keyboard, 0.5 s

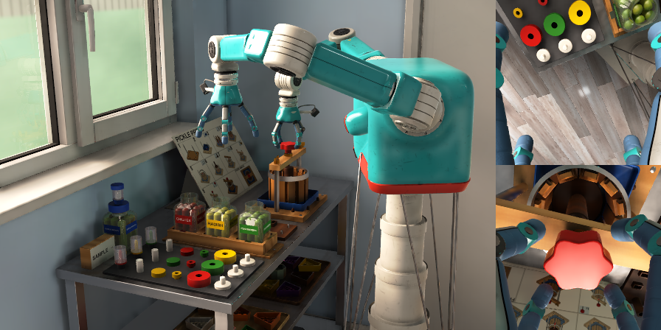R 127 506 2086, 0 100 1, -82 0 -57, 71, tips 0 -42 123, 42 0 123, 0 42 123, -42 0 123. L -58 363 1611, 0 100 0, 5 0 100, 126, tips 0 73 123, 73 0 123, 0 -73 123, -73 0 123. Base. Camera 732, 0 27 96, 100 1 0

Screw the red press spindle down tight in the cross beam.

R> f11 s1 q11 x30 thumb 0 16 1 index -17 0 1 middle 0 -17 1 ring 17 0 1
